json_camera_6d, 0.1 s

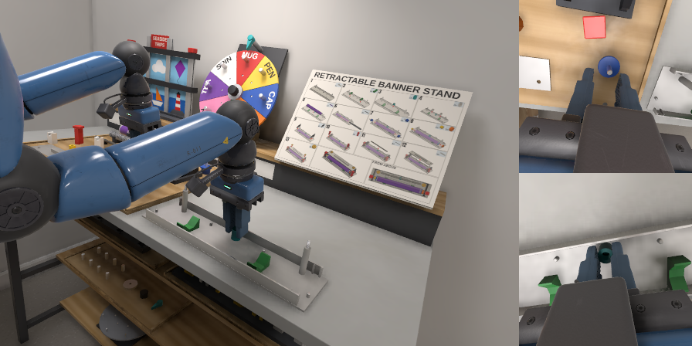R -47 111 614, -3 88 47, 81 30 -50, 18. L -287 -46 750, -5 89 46, 81 30 -50, 30. Base. Camera 1258, 15 -94 -32
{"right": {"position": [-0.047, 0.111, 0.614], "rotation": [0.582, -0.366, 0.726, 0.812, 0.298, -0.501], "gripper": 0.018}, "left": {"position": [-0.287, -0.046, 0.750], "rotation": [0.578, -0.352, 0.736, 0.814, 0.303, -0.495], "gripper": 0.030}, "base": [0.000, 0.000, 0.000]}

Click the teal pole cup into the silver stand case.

{"right": {"position": [-0.046, 0.111, 0.614], "rotation": [0.580, -0.366, 0.728, 0.814, 0.299, -0.498], "gripper": 0.030}, "left": {"position": [-0.285, -0.046, 0.752], "rotation": [0.578, -0.349, 0.738, 0.814, 0.303, -0.495], "gripper": 0.030}, "base": [0.000, 0.000, 0.000]}
